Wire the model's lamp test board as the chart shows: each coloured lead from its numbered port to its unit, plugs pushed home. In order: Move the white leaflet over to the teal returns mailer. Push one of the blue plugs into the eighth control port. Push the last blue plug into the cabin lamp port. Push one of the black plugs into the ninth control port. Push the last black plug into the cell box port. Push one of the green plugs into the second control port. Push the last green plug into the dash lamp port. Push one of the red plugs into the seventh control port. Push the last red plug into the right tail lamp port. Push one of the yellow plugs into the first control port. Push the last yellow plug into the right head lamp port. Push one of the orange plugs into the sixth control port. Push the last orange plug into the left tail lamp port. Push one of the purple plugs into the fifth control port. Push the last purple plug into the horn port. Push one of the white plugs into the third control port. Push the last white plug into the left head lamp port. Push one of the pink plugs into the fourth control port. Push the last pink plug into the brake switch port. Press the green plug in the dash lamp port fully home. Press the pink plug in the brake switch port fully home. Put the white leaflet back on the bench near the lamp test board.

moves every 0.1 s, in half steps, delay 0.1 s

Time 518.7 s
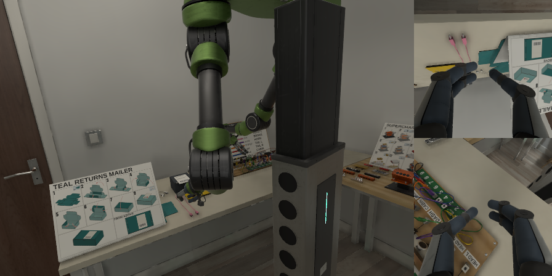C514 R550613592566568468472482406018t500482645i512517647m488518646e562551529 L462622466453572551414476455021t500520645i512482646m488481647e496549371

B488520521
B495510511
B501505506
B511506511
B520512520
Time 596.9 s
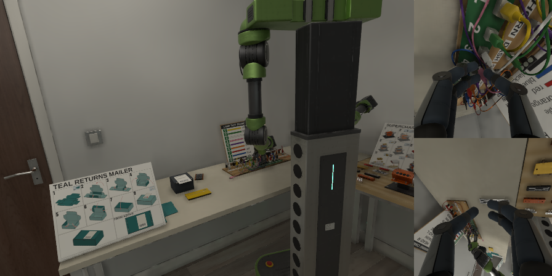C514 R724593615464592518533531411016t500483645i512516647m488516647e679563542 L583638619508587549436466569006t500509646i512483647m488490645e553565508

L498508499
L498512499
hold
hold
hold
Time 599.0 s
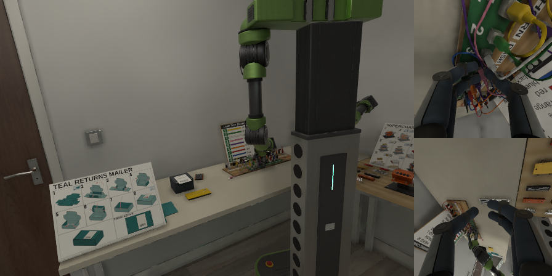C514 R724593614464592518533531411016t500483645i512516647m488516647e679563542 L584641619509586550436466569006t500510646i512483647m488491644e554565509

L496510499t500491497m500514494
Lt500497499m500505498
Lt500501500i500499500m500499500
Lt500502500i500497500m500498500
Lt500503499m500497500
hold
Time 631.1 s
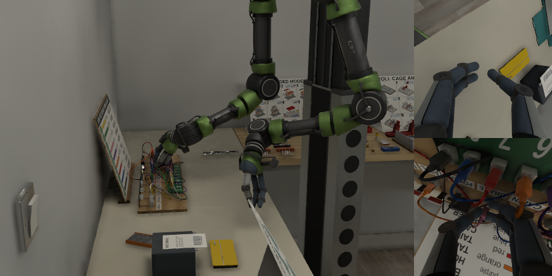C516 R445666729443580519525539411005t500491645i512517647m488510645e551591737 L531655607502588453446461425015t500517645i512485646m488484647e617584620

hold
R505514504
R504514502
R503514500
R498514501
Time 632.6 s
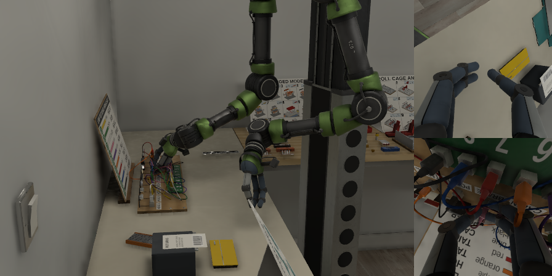C516 R445668729442579519525539411006t500490645i512517647m488509644e550591737 L531655607502588453446461425015t500517645i512485646m488484647e617584620

R501496502
hold
hold
hold
Rt500488500i500502500m500510503
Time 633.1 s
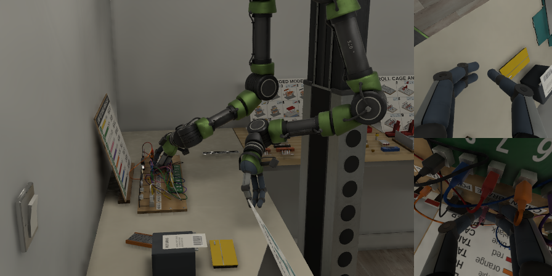C516 R445667729443580519525539411006t500491645i512517647m488510644e550591737 L531655607502588453446461425015t500517645i512485646m488484647e617584620

Rt500486500m500512503
Rt500485500m500514503
Rt500489500m500507502
Rt500493500m500501500
Rt500502500m500497499
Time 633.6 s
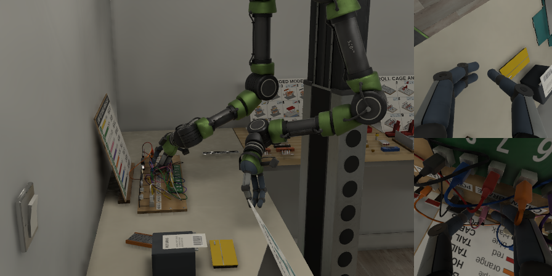C516 R445667729443580519525539411028t500475645i512519647m488522647e550591737 L531655607502588453446461425015t500517645i512485646m488484647e617584620

R503496500t500505500m500497499
R506488498t500506501
R512474496t500503500
R518458494
R527436493
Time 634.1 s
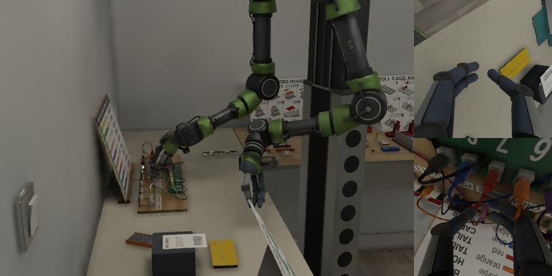C516 R446665728443580519525539411022t500480646i512519647m488519646e551591737 L531655607502588453446461425015t500517645i512485646m488484647e617584620

R534414489
R535410479500492497500
R520422460498478494500
R512440439497466490500
R511454417498458487500
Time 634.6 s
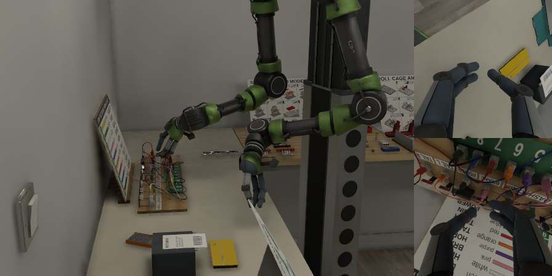C516 R451651724444581516531538413022t500480645i512519647m488519646e559590743 L531655607502588453446461425015t500517645i512485646m488484647e617584620

R517456405498456487500
R526454404499454488500
R526458411500454487500
R519468419500454487500
R505498436502462489500
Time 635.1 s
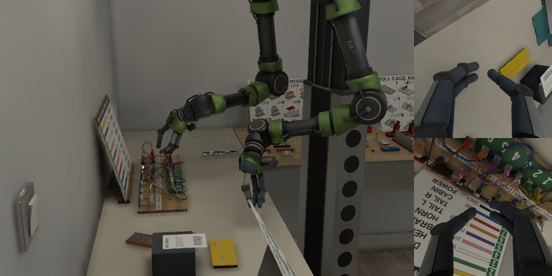C516 R455642706449586499558534426022t500480645i512519647m488519646e560589747 L531655607502588453446461425015t500517645i512485646m488484647e617584620

R487540460
R477570479500488497500
R473582490
R479568495
R489542498
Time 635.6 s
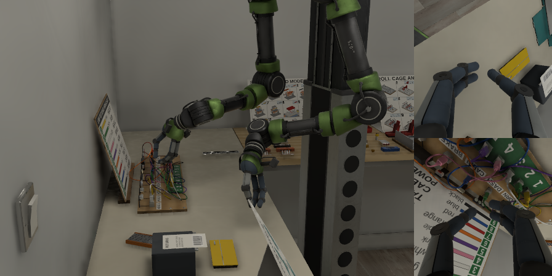C516 R452651699453588493569532435022t500480645i512519647m488519646e557590744 L531655607502588453446461425015t500517645i512485646m488484647e617584620

hold
hold
hold
hold
R493518500t500501500i500498500m500499500
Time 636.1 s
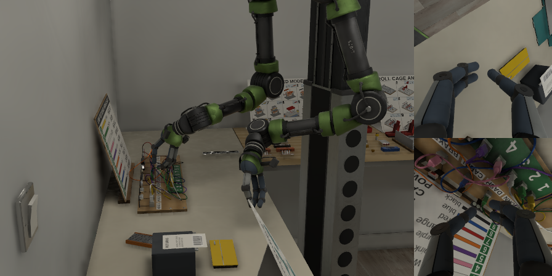C516 R451655699453588493569532435022t500480645i512519647m488519646e556590743 L531655607502588453446461425015t500517645i512485646m488484647e617584620

R484536499t500505499i500495499m500496499
R482550499t500502500i500498500m500498500
R482550499t500506498i500495498m500495498
R487544500t500499501i500501501m500501501
R490534500
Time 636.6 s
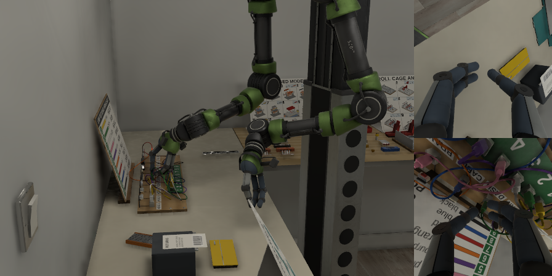C516 R448662698453588493569532435013t500484644i512515646m488515646e553590740 L531655607502588453446461425015t500517645i512485646m488484647e617584620

R496526501i500503501m500502501
R496516501i500502500
hold
Ri500501500
hold
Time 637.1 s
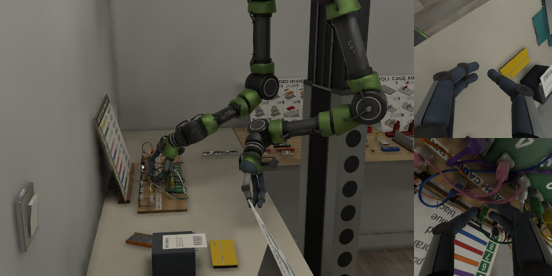C516 R447666698453588493569532435018t500482646i512518647m488517647e550591738 L531655607502588453446461425015t500517645i512485646m488484647e617584620

hold
Rt500507500m500493500
Rt500518496m500481493
hold
Rt500513495m500482491
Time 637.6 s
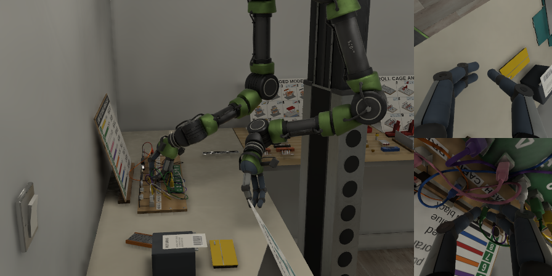C516 R447666698453588493569532435007t500490645i512518647m488511646e550591738 L531655607502588453446461425015t500517645i512485646m488484647e617584620

Rt500519491m500481491
Rt500521489
Rm500481490
Rt500518490m500479489
Rt500516491m500477489
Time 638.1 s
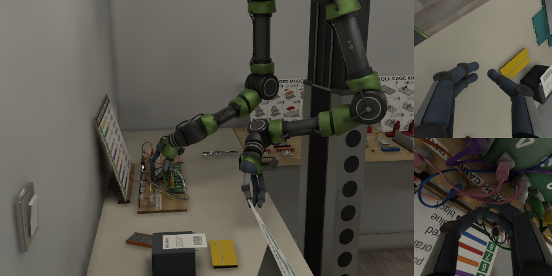C516 R447666698453588493569532435003t500495644i512518647m488514646e550591738 L531655607502588453446461425015t500517645i512485646m488484647e617584620

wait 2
R501504502
R499508506
R498510507
R499510508
R502510506
R504510505
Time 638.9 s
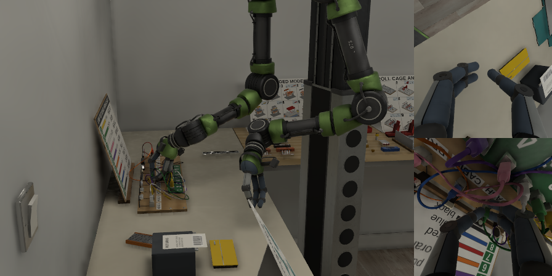C516 R447667699453588492569532435003t500496643i512518647m488514646e550591738 L532655607502588453446461425015t500517645i512485646m488484647e617584620

R504510502
R503510500
R500508500
R497510500
R497510502
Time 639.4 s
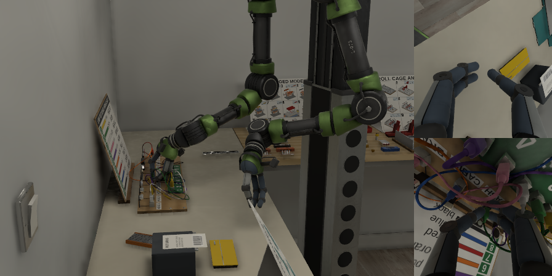C516 R447667698452588492569532435003t500495643i512518647m488514646e550591738 L531655607502588453446461425015t500517645i512485646m488484647e617584620

hold
R499512506
R501514504
hold
hold
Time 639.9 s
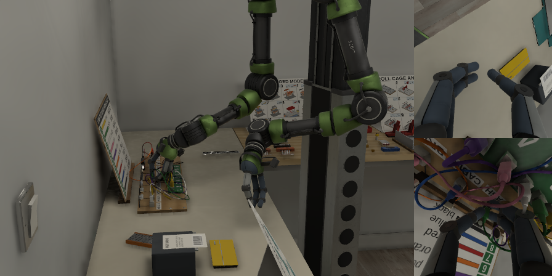C516 R446667698452588492569532435003t500495643i512518647m488514646e549591738 L532655607502588453446461425015t500517645i512485646m488484647e617584620

hold
R501504502
R500496500
R500494500
hold
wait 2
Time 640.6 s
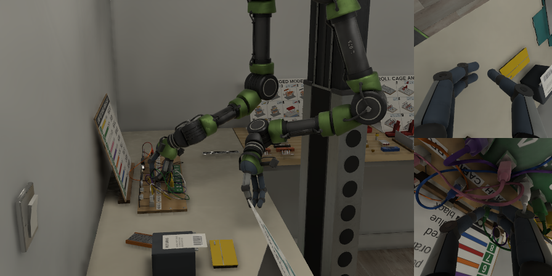C516 R446667698453588493569532435003t500495643i512518647m488514646e550591738 L531655607502588453446461425015t500517645i512485646m488484647e617584620

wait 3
R500496500
hold
hold
Rt500482503m500505500
Rt500479503m500506500
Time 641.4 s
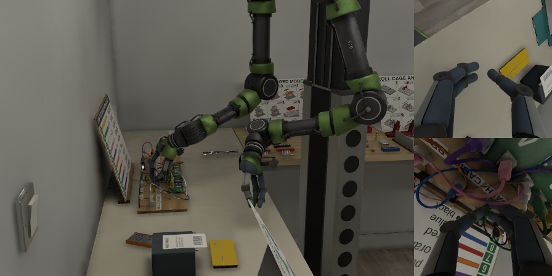C516 R446667698453588493569532435003t500495643i512518647m488514647e549591738 L531655607502588453446461425015t500517645i512485646m488484647e617584620

Rt500478502m500507500
Rt500491501m500504501
Rt500501500m500501500
Rt500505500m500499500
R501500502t500505500
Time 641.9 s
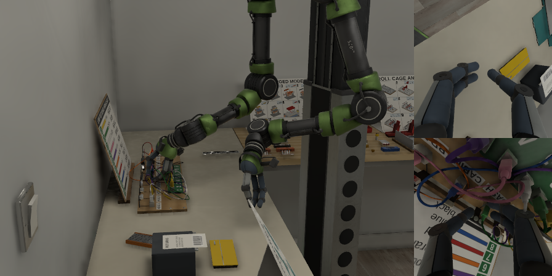C516 R446666698453588493569532435025t500477646i512518647m488520647e549591738 L531655607502588453446461425015t500517645i512485646m488484647e617584620

hold
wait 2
R503496500
R506488501
R510474503
R515458504
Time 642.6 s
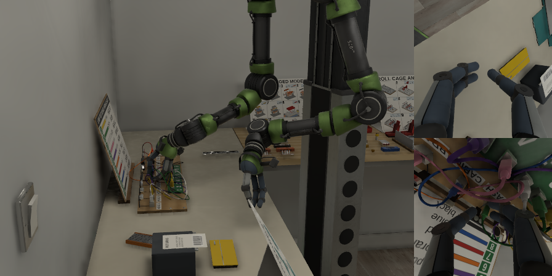C516 R446666698453588493569532435021t500480646i512518647m488519647e550591738 L531655607502588453446461425015t500517645i512485646m488484647e617584620

R521436505
R528410504
R529398506
R521394505
R511414502
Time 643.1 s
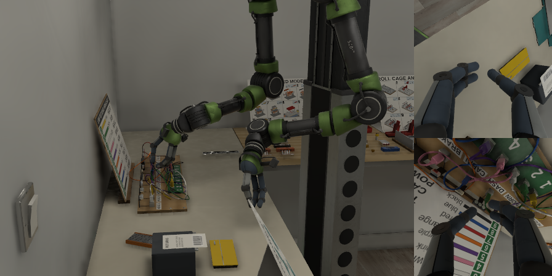C516 R451651699453588493569532435021t500480646i512518647m488519647e555590742 L531655607502588453446461425015t500517645i512485646m488484647e617584620

R504446499
hold
R500492500
hold
R501498502
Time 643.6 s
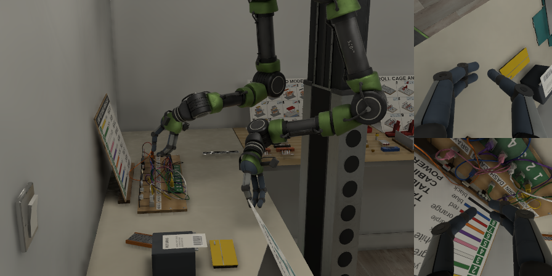C516 R451642699453588493569532435021t500480646i512518647m488519647e558590744 L531655607502588453446461425015t500517645i512485646m488484647e617584620

hold
R500498503494506499500t500492500i500508500m500507500
R494496509486518501500t500484500i500516500m500515500
R491494514477530502500
R489494518472538503500m500510500
R488494521471542504500
R488492521471542504500
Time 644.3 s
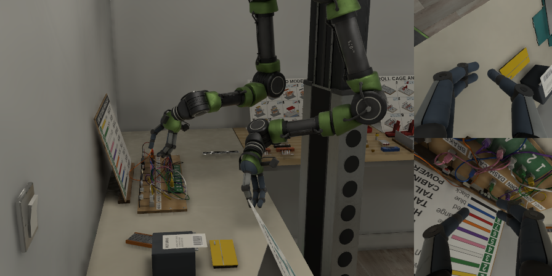C516 R450642701451587490560525424050t500465646i512533647m488533647e557590744 L531655607502588453446461425015t500517645i512485646m488484647e617584620

R488492521472542503500
R489492523472542503500
R489492523474542505500
R489492523474544505500
R489492523475544506500
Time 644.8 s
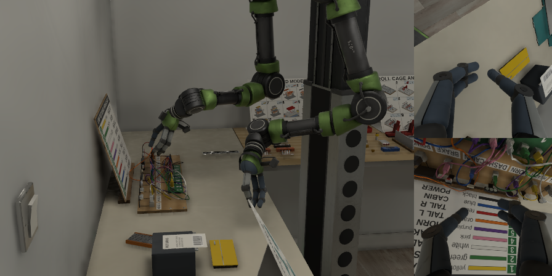C516 R448640705446583488535510407052t500464646i512534647m488534647e556590742 L531655607502588453446461425015t500517645i512485646m488484647e617584620

R489492523475544506500
R491494522475544506500
R492494523474544505500
R494496522474544505500
R494496522475544506500
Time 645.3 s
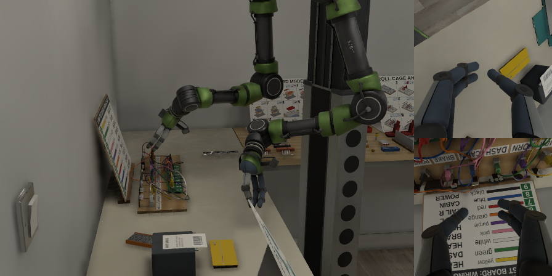C516 R445639709440579491506494400052t500464646i512534647m488534647e554590740 L531655607502588453446461425015t500517645i512485646m488484647e617584620

R493496520476544505500
R494496519476544505500
R496496518476544505500
R498498517475544506500
R498498514475544506500
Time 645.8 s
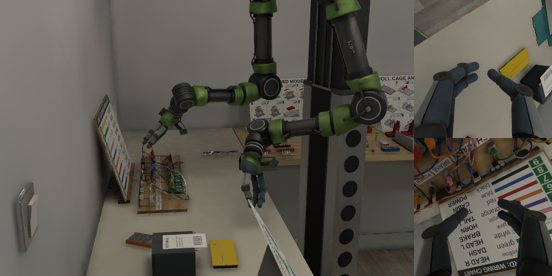C516 R444638713435576497477476405052t500464646i512534647m488534647e552591738 L531655607502588453446461425015t500517645i512485646m488484647e617584620

R498498511475544506500
R498498511476544505500
R499498508476544505500
R499500508476544505500
R499500506475544506500
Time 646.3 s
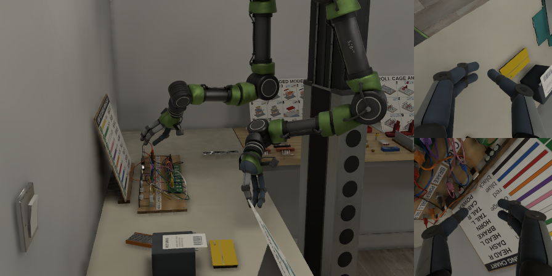C516 R443638716432573504452460422052t500464646i512534647m488534647e550591737 L531655607502588453446461425015t500517645i512485646m488484647e617584620

R500500503475544506500
R500500503475544506500
R498500501475544506500
R498500501476544508500
R498500501476544508500
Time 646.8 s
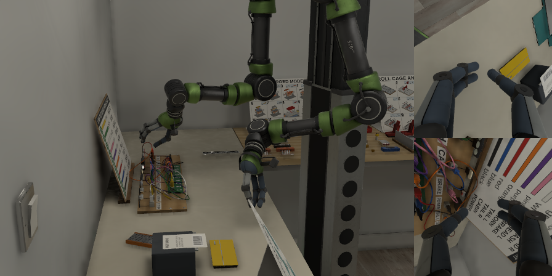C516 R442638716431572513434447447052t500464646i512534647m488534647e548591736 L531655607502588453446461425015t500517645i512485646m488484647e617584620

R498500501476544508500
R498498501476544508500
R497498502475544506500
R497498502475544506500
R497498502475544506500
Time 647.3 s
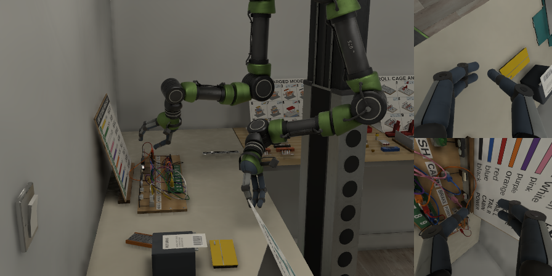C516 R442638717433571522426437478052t500464646i512534647m488534647e545591735 L531655607502588453446461425015t500517645i512485646m488484647e617584620

R497498502476544508500
R498498504476544508500
R496496505476544505500
R496496505476544505500
R495496506476544505500
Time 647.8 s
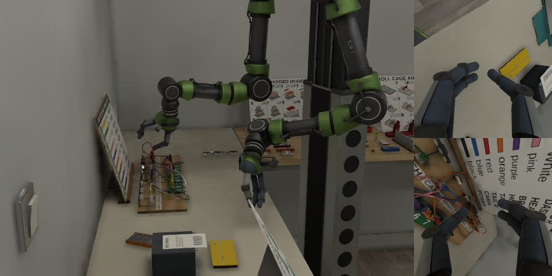C516 R441638717437572529427432511052t500464646i512534647m488534647e543591734 L531655607502588453446461425015t500517645i512485646m488484647e617584620

R495496506476546505500
R493496508476546505500
R493496508476546505500
R493496508476544505500
R493494508475544503500
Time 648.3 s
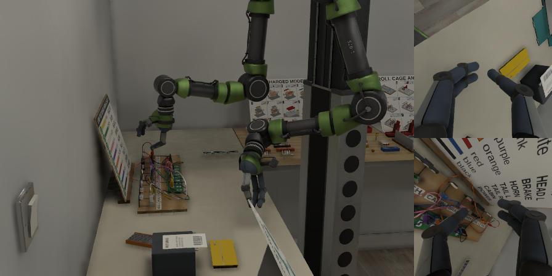C516 R440638719445576536438435543052t500464646i512534647m488534647e541591733 L531655607502588453446461425015t500517645i512485646m488484647e617584620

R492492509475544503500
R490492510475544503500
R489492508475544503500
R487492510474544505500
R492508516478536504500
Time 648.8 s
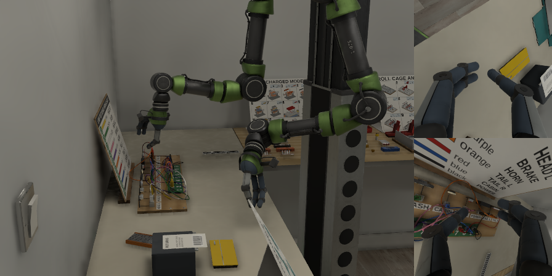C516 R438637720455581538457443570052t500464646i512534647m488534647e538591733 L531655607502588453446461425015t500517645i512485646m488484647e617584620

R500536527485524504500
R509560536
R515568536
R514556529
R509534518
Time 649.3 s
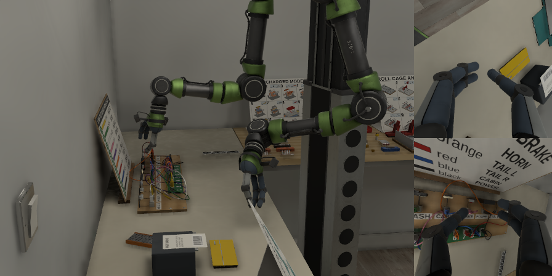C516 R437644725460584537470450581052t500464646i512534647m488534647e539591734 L531655607502588453446461425015t500517645i512485646m488484647e617584620

hold
R502504503
hold
hold
hold
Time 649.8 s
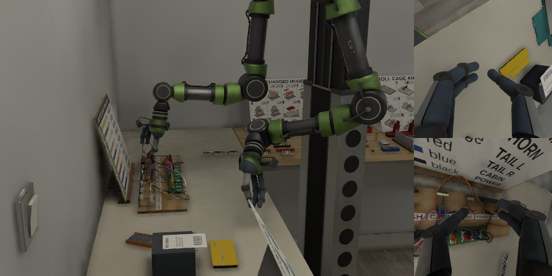C516 R438648727460584537470450581052t500464646i512534647m488534647e541591734 L531655607502588453446461425015t500517645i512485646m488484647e617584620

hold
hold
R503500500
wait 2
R504524512
R505548521
R505572521
R505578514
R504570505
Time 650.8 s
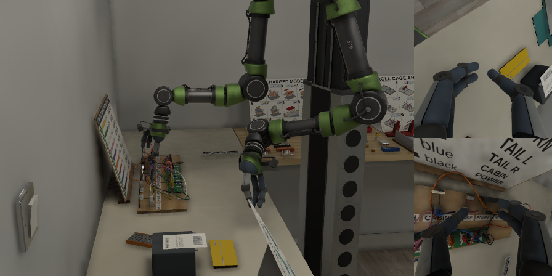C516 R439654730460584537470450581052t500464646i512534647m488534647e541591734 L531655607502588453446461425015t500517645i512485646m488484647e617584620

R504554502
R510532503
R518516504
R526506508
R529502509
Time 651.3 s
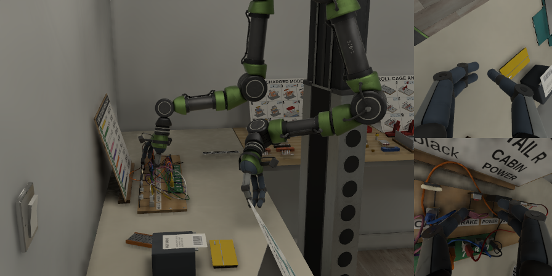C516 R440664730460584537470450581052t500464646i512534647m488534647e541591734 L531655607502588453446461425015t500517645i512485646m488484647e617584620

R532502509
R530504507
R530504507t500500499
R530504507
R522502506
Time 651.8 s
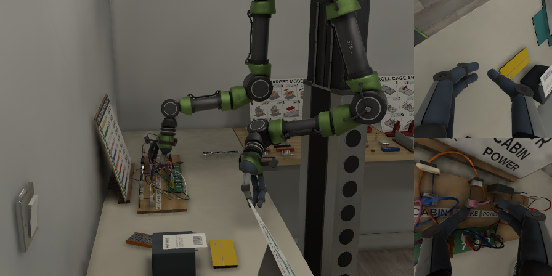C516 R445665732460584537470450581052t500465646i512534647m488534647e546591735 L531655607502588453446461425015t500517645i512485646m488484647e617584620

R514498505
R503486500
R496470498
R497444500
R500428500
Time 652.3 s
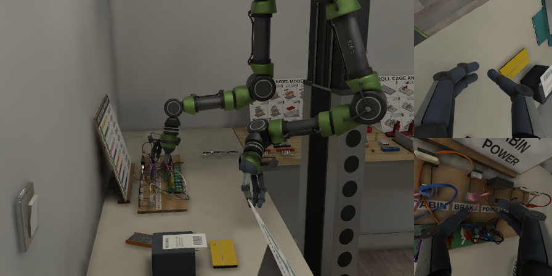C516 R447664733460584537470450581052t500465645i512534647m488534647e549591735 L531655607502588453446461425015t500517645i512485646m488484647e617584620

R488428491
R468440481
R451450471
R445458469
R459472475
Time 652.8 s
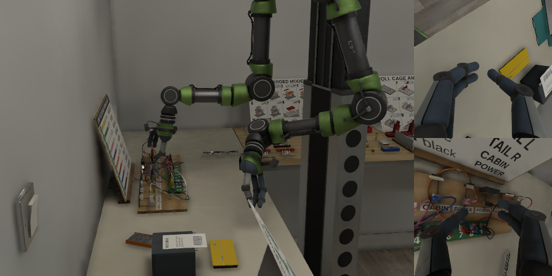C516 R444652730459584537470450581052t500465645i512534647m488534647e546591735 L531655607502588453446461425015t500517645i512485646m488484647e617584620

R478484487
hold
hold
hold
hold
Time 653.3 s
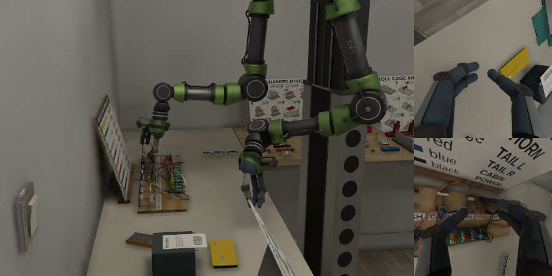C516 R438648727460584537470450581052t500465645i512534647m488534647e541591734 L531655607502588453446461425015t500517645i512485646m488484647e617584620

R506494498508488497500t500504501i500495500m500496500
R514490495512474493500t500512501i500488500m500488500
R520484493517462490500t500512500i500488500m500488500
R524484495520458487500t500513500i500487500m500488500
R523484498522456489500t500505499i500496499m500497499
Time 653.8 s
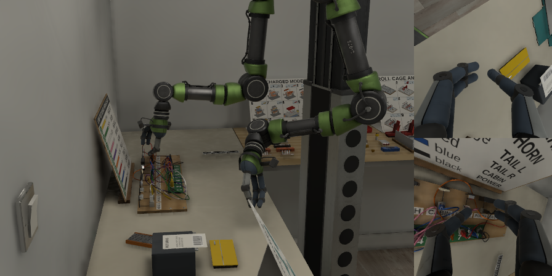C516 R440647727458583537460447575035t500473646i512525647m488526647e541591734 L531655607502588453446461425015t500517645i512485646m488484647e617584620

R522486499522456489500t500514495i500489496m500490497
R522488499522456489500t500502499i500498499m500498499
R520490500522456489500t500510497i500492498m500492498
R520490503522456489500t500497503i500502502m500501502
R520492503522456489500t500502500i500499500m500498500
